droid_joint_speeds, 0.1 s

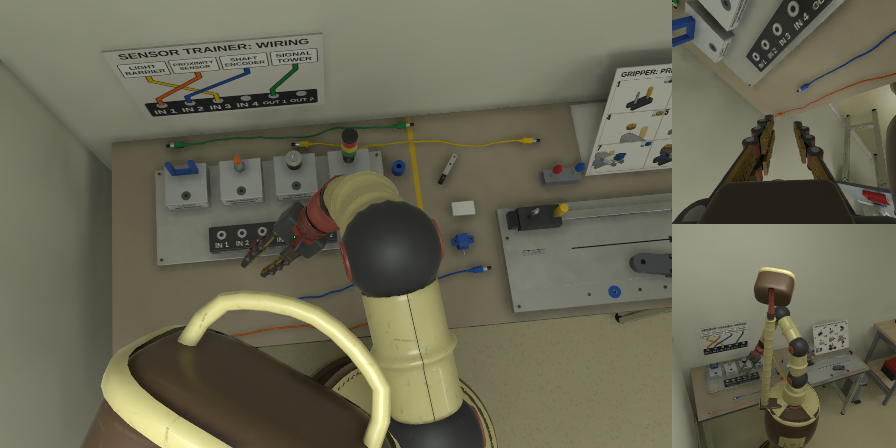R joints -32 10 45 104 61 47 -9, 283 368 227, -42 50 -76, -32 -86 -39, 31. Torso joints 385. Camera 77 146 1485, 25 8 -96, 30 -95 0

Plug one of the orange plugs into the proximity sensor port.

[-0.35, -0.15, 0.27, 0.13, 1.02, -0.19, 0.06, 0.76, 0.000]
